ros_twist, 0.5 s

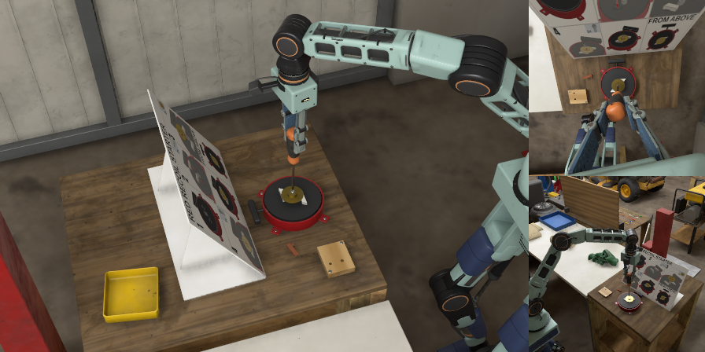R 561 -207 242, 0 0 -100, 22 -98 0, 32. Base. Camera 886 922 1434, -14 -65 -75, -97 26 -4

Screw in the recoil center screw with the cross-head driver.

twist: {linear: {x: -0.001, y: -0.013, z: 0.001}, angular: {x: 0.01, y: -0.01, z: 2.19}}
gripper: {position: 0.023}
cmd_vel: {linear: {x: 0.000, y: 0.000}, angular: {z: 0.000}}
